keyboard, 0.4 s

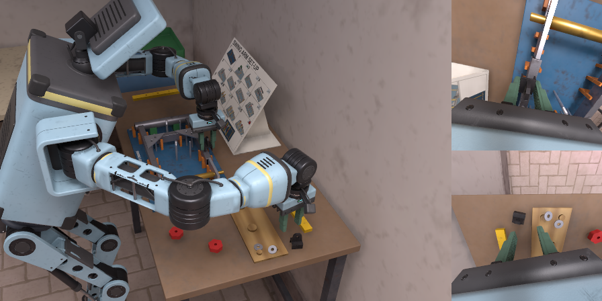R 199 950 942, 0 100 1, -85 0 -53, 42. L -46 949 1308, 0 100 0, -94 0 -33, 27. Base. Camera 1036, 1 60 80, 100 -2 0

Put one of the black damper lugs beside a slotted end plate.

L> a4 s4 x27
